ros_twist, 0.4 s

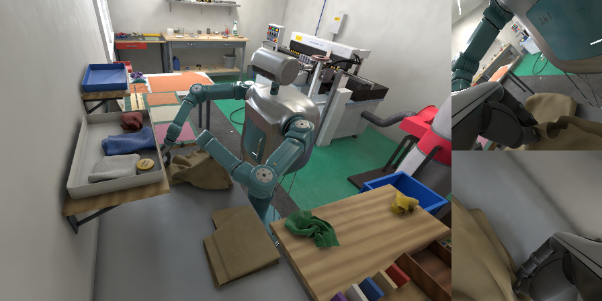R 587 -181 20, -15 -2 -99, 97 17 -15, 0, tips 15 36 125, 21 49 125, 3 46 124. L 377 20 199, -8 -15 -99, 44 88 -17, 0, tips 15 -36 126, 21 -48 125, 5 -48 126. Base. Camera 683 816 860, -35 -73 -59, -92 38 7

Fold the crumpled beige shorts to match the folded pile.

right_twist: {linear: {x: 0.000, y: 0.000, z: 0.000}, angular: {x: 0.00, y: 0.00, z: 0.00}}
right_gripper: {position: 0.000}
right_thumb: {thumb_x: 0.000, thumb_y: 0.000, thumb_z: 0.000}
right_index: {index_x: 0.000, index_y: 0.000, index_z: 0.000}
right_middle: {middle_x: 0.000, middle_y: 0.000, middle_z: 0.000}
left_twist: {linear: {x: -0.063, y: -0.147, z: 0.048}, angular: {x: 0.00, y: -0.01, z: 0.16}}
left_gripper: {position: 0.000}
left_thumb: {thumb_x: 0.000, thumb_y: 0.000, thumb_z: 0.000}
left_index: {index_x: 0.000, index_y: 0.000, index_z: 0.000}
left_middle: {middle_x: 0.000, middle_y: 0.000, middle_z: 0.000}
cmd_vel: {linear: {x: 0.000, y: 0.000}, angular: {z: 0.000}}
